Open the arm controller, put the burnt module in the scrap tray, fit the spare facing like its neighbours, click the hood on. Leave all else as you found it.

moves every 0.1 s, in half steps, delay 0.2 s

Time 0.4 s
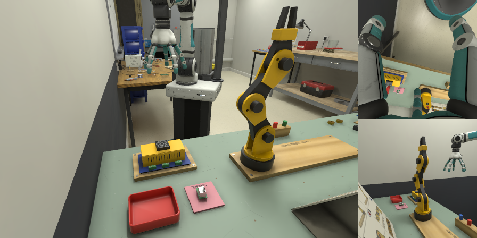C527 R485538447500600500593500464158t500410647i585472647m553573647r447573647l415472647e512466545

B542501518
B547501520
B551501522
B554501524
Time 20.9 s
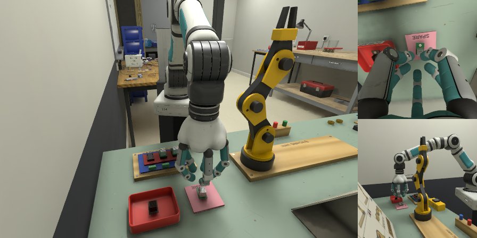C527 R512579330500600500568500427029t500478646i521493647m513518646r487518646l479493646e503485427

hold
hold
R498518502
R498540502
R498550502
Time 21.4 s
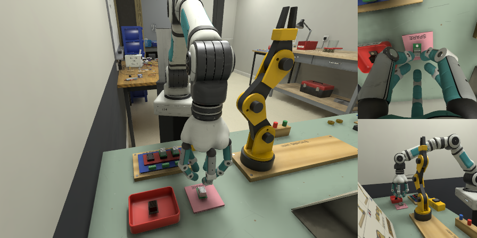C527 R513579331501600500568499427029t500478646i521493647m513518646r487518646l479493646e503485428

R498544500
R500536502
R500524504
R498510502
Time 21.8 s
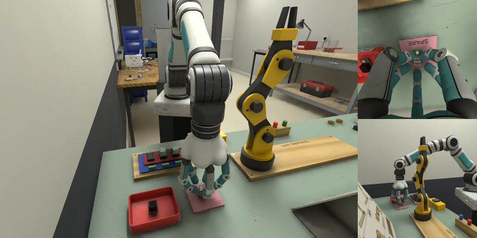C527 R513590331501600500568500427029t500478646i521493647m513518646r487518646l479493646e503487425

R498502502
hold
hold
Rt500501500i498500500m499499500l501500500
Rt500504500i495501500m497496500r502497500l504501500
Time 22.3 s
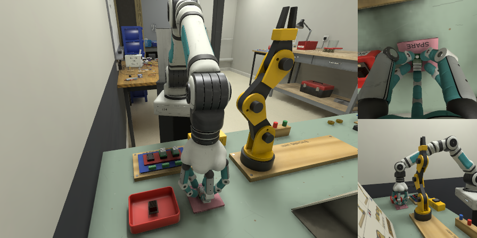C527 R513592331501600500568500427029t500478646i521493647m513518646r487518646l479493646e504488424

Rt500504500
Rt500504500i495502500m497496500l504501500
Rt500504500i495502500m497496500r503497500l504501500
Rt500504500i495502500m497496500r502497500l504501500
Rt500504500i495502500m497496500r503497500l504501500
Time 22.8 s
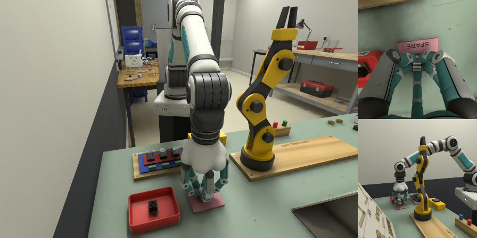C527 R513592331501600500568500427020t500482646i516494647m510514647r488516646l483494646e504488424

Rt500499500i500500499m496496500r500501500
Rt500503498i493502496m496495497r504495497l505502497
Rt500508495i488504492m493491492r507490493l511504493
R498496502t500512494i483506490m491488489r510486491l515505490
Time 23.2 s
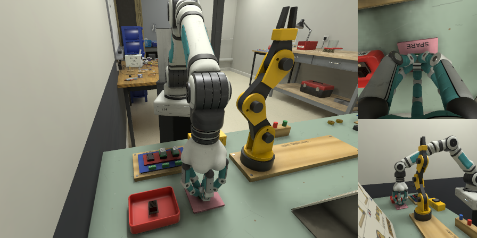C527 R513592331501600500568499427017t500484647i515495648m509511648r489515647l485495647e504488424

R498478502t500510495i485506491
R496456504
R482440518500498500500m491489492
R462434534500496500500
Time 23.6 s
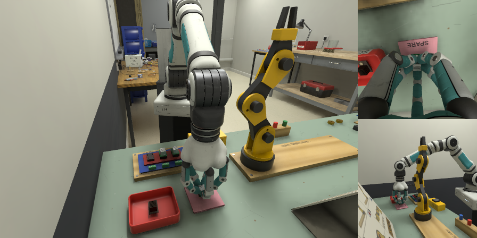C527 R513589331501600500568500427014t500486646i512495646m508510646r490514646l486495646e504488424

R442450550500494500500i486507492
R428474564500494500500
R422488570500492500500
R422490570502492502500
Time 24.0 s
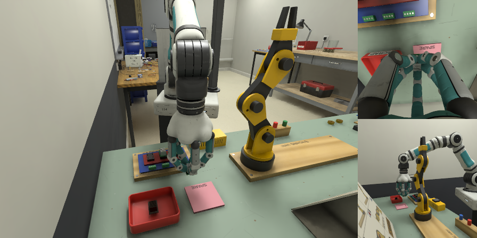C527 R503578339501600500570499429014t500486646i512495646m508511646r490514646l486495646e500481433

R422488570502492502500
R424490568500492500500
R430502562500492500500
R442516550502494502500
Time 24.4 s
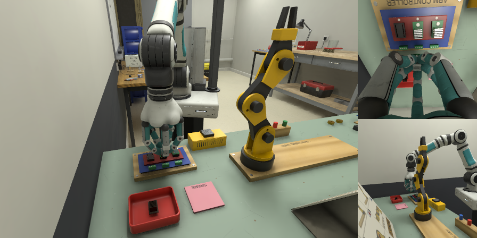C527 R486576354500600500575499434014t500486646i512495647m508511646r490514646l486495646e495474446

R466528528
R490534510
R500522502500500500500
Ri487508491r508486491
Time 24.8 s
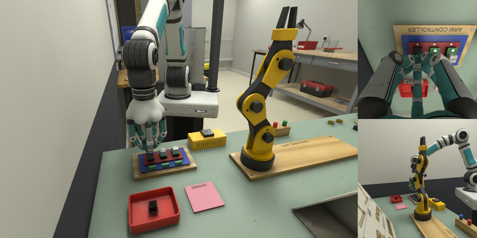C527 R476581362500600500577500436014t500486646i512495647m508511646r490514646l486495646e493472452

hold
hold
R500504504500502500500
R500508504500504500500
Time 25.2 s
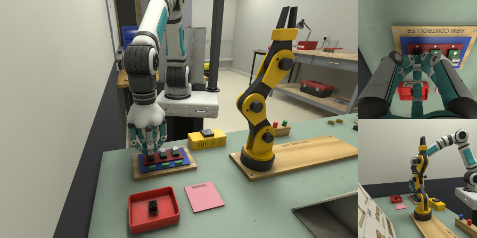C527 R476583362500600500577500436014t500486646i512495646m508511646r489514646l486495646e492472451

R500508504
R500506502
R498506502
R498508502
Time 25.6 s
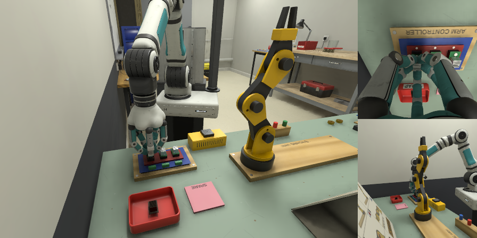C527 R476584363500600500576500435014t500486646i512495646m508511646r489514646l486495646e492472451

R500512502
R500514502
R498516504
R498518504
